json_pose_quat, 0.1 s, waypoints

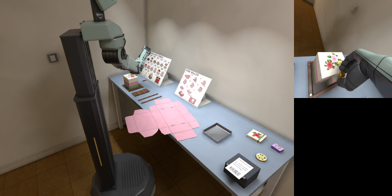R 238 662 149, 0 0 -100, -91 41 0, 27, tips 19 33 148, 31 79 149, 9 79 149, -13 49 80. Base. Camera 137 -1033 824, 10 86 -50, 99 -15 -5
{"arm": {"position": [0.238, 0.662, 0.149], "rotation": [0.002, -0.542, 0.840, 0.001], "gripper": 0.027, "thumb": [0.019, 0.033, 0.148], "index": [0.031, 0.079, 0.149], "middle": [0.009, 0.079, 0.149], "ring": [-0.013, 0.049, 0.080]}, "base": [0.000, 0.000, 0.000]}

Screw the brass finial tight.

{"arm": {"position": [0.237, 0.661, 0.150], "rotation": [0.000, -0.607, 0.795, -0.003], "gripper": 0.024, "thumb": [0.019, 0.036, 0.148], "index": [0.031, 0.077, 0.149], "middle": [0.009, 0.076, 0.149], "ring": [-0.013, 0.049, 0.079]}, "base": [0.000, 0.000, -0.001]}
